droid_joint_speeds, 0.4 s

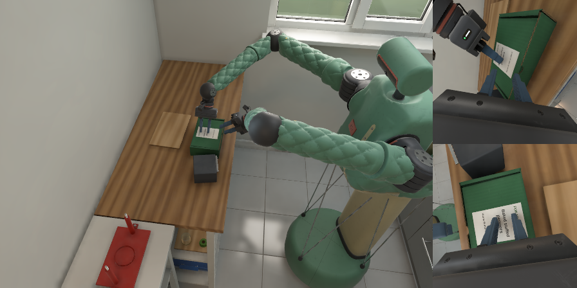R joints 87 65 -99 104 105 -55 -45, 773 -341 85, 14 48 -86, 97 -24 3, 28. L joints 108 -9 -122 107 -142 74 35, 673 -309 115, 81 -20 -55, -53 13 -84, 35. Torso joints 703. Base. Camera 836 855 1274, -7 -67 -73, -99 10 0

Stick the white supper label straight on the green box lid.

[-0.01, 0.10, 0.00, 0.20, -0.09, 0.03, 0.12, 0.74, 0.19, 0.23, 0.06, 0.42, 0.04, 0.10, 0.06, 0.48, -0.002, 0.000, 0.000, 0.000]
